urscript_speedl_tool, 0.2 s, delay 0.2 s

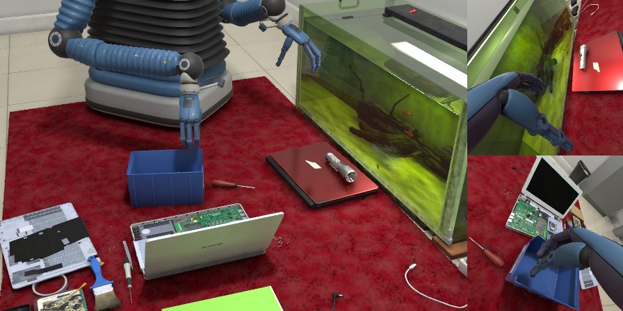R -134 882 1642, 3 100 9, -9 9 -99, 28, tips 15 21 144, 23 63 142, 6 64 142, -10 64 137. L 213 775 2001, 0 100 0, -89 0 45, 116, tips 15 27 139, 23 -111 142, 6 -111 142, -11 -112 137. Camera 1067, -1 50 87, 100 2 0

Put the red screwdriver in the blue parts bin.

speedl(in_tool([0.189, -0.014, 0.116, -0.04, -0.11, 0.10]), a=5) # right
rq_move(193) # right
set_thumb([0.000, 0.000, 0.000]) # right
set_index([0.000, 0.000, 0.000]) # right
set_middle([0.000, 0.000, 0.000]) # right
set_ring([0.000, 0.000, 0.000]) # right
speedl(in_tool([-0.001, 0.000, 0.000, 0.00, 0.00, 0.00]), a=5) # left
rq_move(0) # left
set_thumb([0.000, 0.000, 0.000]) # left
set_index([0.000, 0.000, 0.000]) # left
set_middle([0.000, 0.000, 0.000]) # left
set_ring([0.000, 0.000, 0.000]) # left
